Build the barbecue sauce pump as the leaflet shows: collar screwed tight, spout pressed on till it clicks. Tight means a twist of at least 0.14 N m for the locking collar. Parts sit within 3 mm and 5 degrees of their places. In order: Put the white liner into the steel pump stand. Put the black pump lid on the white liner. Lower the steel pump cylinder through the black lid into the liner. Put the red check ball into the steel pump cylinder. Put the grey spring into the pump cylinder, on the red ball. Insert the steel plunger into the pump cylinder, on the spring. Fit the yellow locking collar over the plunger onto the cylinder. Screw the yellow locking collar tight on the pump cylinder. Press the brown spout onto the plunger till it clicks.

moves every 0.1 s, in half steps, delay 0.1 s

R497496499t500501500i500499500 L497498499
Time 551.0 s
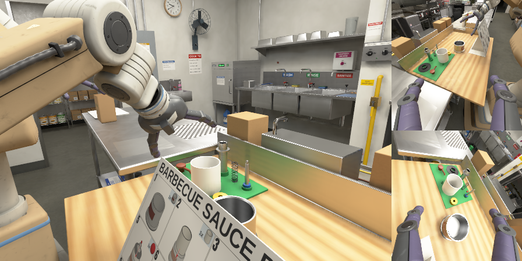C516 R491539374527565571590457505126t500426646i500574647e443511283 L395521466570553451444498417126t500575646i500426647e299508504

R488498513504498505500t500512500i500488500 L504510509500492500500
R475498536511498513500 L514532525501482497500
R460500561518496519500t500510499i500490499 L521556543503470497500
R446504582523494525500t500507499i500490499 L524574559504460499500
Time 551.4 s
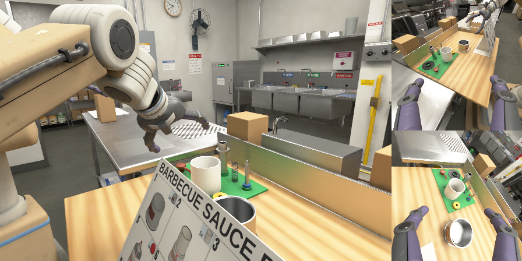C516 R487539379522563574593463504109t500437646i500562647e444511284 L398526470574552458451499413126t500575646i500426647e298510503

R438506593526492528500t500506500i500489500 L517584571507452502500
R436508594526492528500t500506500i500488500 L507590577510446503500
R433512598526492526500t500506500i500495500 L491590581512444504500
R433516596525492525500t500507500i500495500 L477586582514442507500
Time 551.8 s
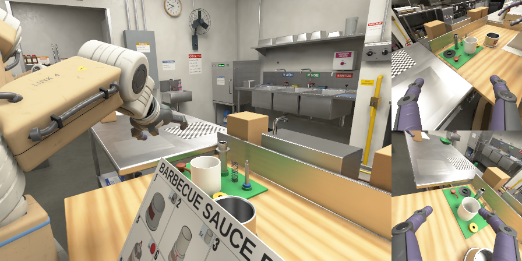C516 R474542399507552585598482504088t500445646i500550647e449516289 L401544486583555488484503401126t500575646i500426647e292519497

R432516594524492523500t500508500i500496500 L462578582514442509500
R431518592523490521500t500501501i500491500 L450570580515440511500
R429520593522490517500t500516499i500469495 L437560579514438514500
R427520592521492515500t500502500i500501500 L423550578512436515500
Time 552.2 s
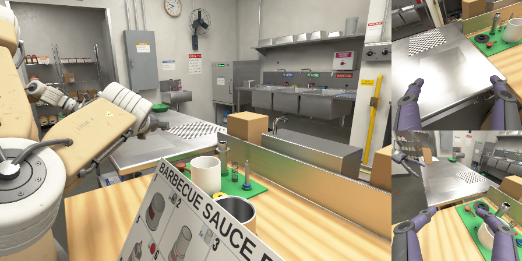C516 R459546420494537593600497508075t500451646i500543647e450529301 L393561505575560528525513404126t500574646i500426647e284527489

R423520589519492514500i500504501 L413536573509436516500e477518468
R420520590516490513500i500515501 L400524568504432516500e481510480
R417518589515490511500t500498500 L393508562499432513500e485516474
R418516582514492507500 L393496551495434509500e497546439
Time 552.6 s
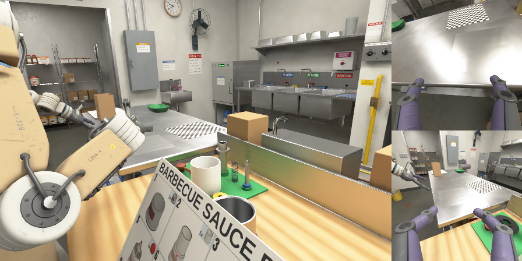C516 R445550437486526596599505514070t500454646i500541647e441545318 L376568519551565557559521422126t500574646i500426647e279530482

R413514578510492504500i500502500 L390486544489434504500e515578402
R409512575508490503500 L380484535486436501500e533580388
R406506572507490502500 L376480528483438496500e538558405
R403504569506490498500 L375480522484440493500e536540428
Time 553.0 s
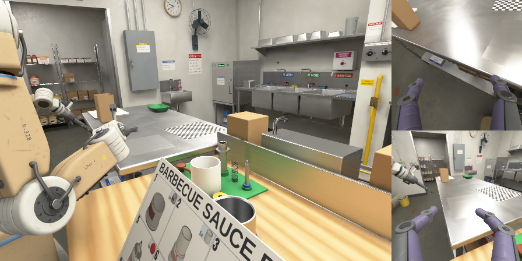C516 R424553456477517596597508522074t500454646i500545646e430553333 L348568529516573567590517460126t500574646i500426647e281544462

R400498563502488495500 L375484511486444491500e530526445
R398492558500488494500 L374484503487448488500e523516456
R399486549499490492500 L379486494489452487500e516510465
R400482542496490491500 L387488487491456488500e509506473
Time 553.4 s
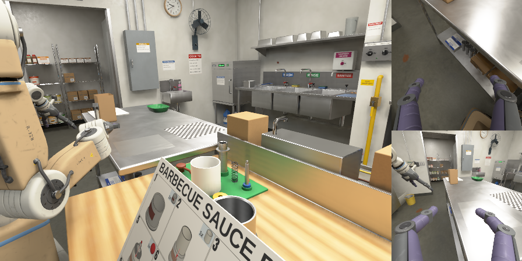C516 R402553469470516594595505530075t500454646i500545646e419555347 L321566531498580560600506495126t500575646i500426647e291552447

R417482531494492491500 L403490485494464491500e503502481
R439482520495494493500 L425492485496472495500e499500486
R465488510499496496500 L452494489499482498500e495498493
L478494494500490500500
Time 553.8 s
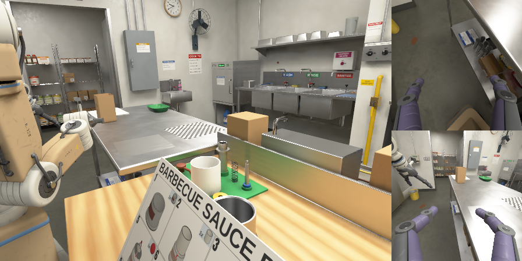C516 R387550475467520592594500534075t500454646i500545646e410554356 L304565528491583555599500516126t500575646i500426647e294553441

R499498496
hold
hold
hold
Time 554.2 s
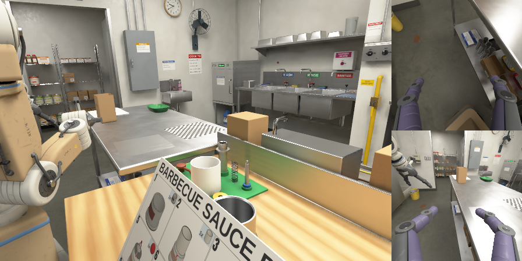C516 R385550476466520592594500535075t500454646i500545646e409554357 L301565527489583554598500521126t500575646i500426647e293553441

R500496496 L499496496
R502494495 L500494496
L500494496
R500496496
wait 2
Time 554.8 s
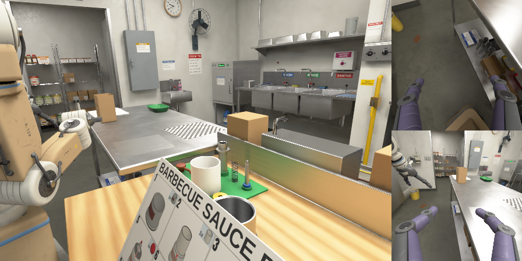C516 R385549475466520592594500535075t500454646i500545646e409554357 L301564527489583554598500521126t500575646i500426647e293553441

B500500499
B500500494
B499500485
B499501475
L500496496 B499501465
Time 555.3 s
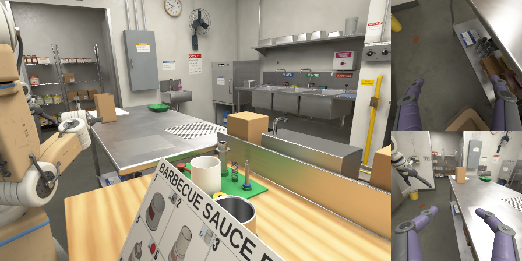C516 R387549475468520592594500533075t500454646i500545646e408554356 L304564528490583555598500519126t500575646i500426647e294553442

B499501456
B498501447
B498501440
B498501434
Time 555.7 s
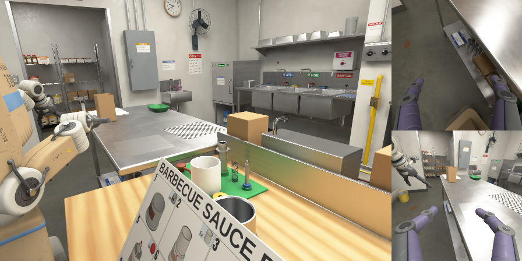C516 R397549470480520596598500521075t500454646i500545646e403554349 L322564534497583556600500506126t500575646i500426647e301553450

B497502427
B497502424
B497502421
B497502419
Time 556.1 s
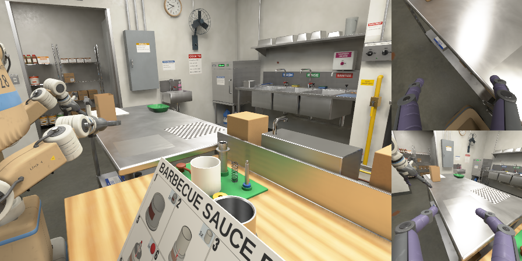C516 R413549460500520598600500500075t500454646i500545646e393554341 L352564538508583555599500485126t500575646i500426647e314553460

B497502417
B498502420
B498502423
R499498498 B497501426
